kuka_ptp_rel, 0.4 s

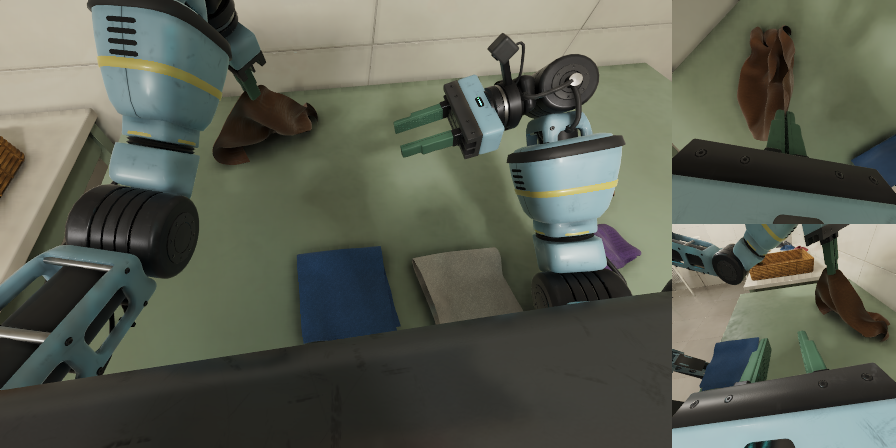R joints 59 22 -1 101 -84 95 124, 512 -165 987, 4 94 -33, 99 -1 11, 39. L joints 93 -10 -12 66 11 -114 -31, 666 76 992, 26 -14 -96, -78 -61 -13, 2. Torso joints 393. Base. Head -8 58. Camera 187 -10 1282, 52 -7 -85, -14 -99 0

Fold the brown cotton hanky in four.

R: PTP_REL {A1 -0.07, A2 0.02, A3 0.04, A4 0.00, A5 0.03, A6 0.01, A7 -0.05}
L: PTP_REL {A1 6.32, A2 11.90, A3 -14.90, A4 5.34, A5 26.17, A6 -0.83, A7 8.33}
L: GRIP(0.0)
